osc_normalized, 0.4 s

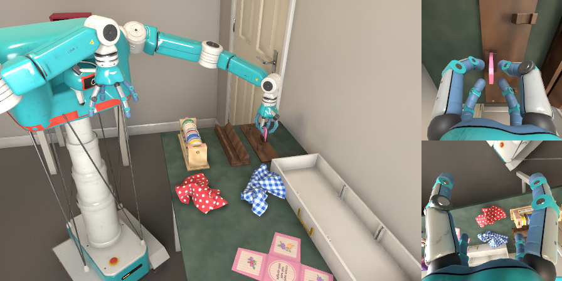R 355 -3 334, 0 0 -100, 0 100 0, 126, tips 0 -73 123, 72 0 123, 0 72 123, -72 0 123. L 489 607 65, -1 0 -100, 23 -97 0, 31, tips 0 22 123, 23 0 123, 0 -23 123, -22 0 123. Base. Camera 1126 -378 739, -59 60 -54, 70 71 2

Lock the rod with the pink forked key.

[0.000, 0.000, 0.000, 0.000, 0.000, 0.000, -1.00, 0.000, 0.000, 0.000, 0.000, 0.000, 0.000, 0.000, 0.000, 0.000, 0.000, 0.000, 0.000, 0.000, 0.000, 0.000, 0.000, 0.000, 0.000, 0.71, 0.000, -0.036, 0.000, -0.025, 0.000, 0.000, 0.000, 0.025, 0.000, 0.033, 0.000, 0.001, 0.000, 0.000, 0.000]
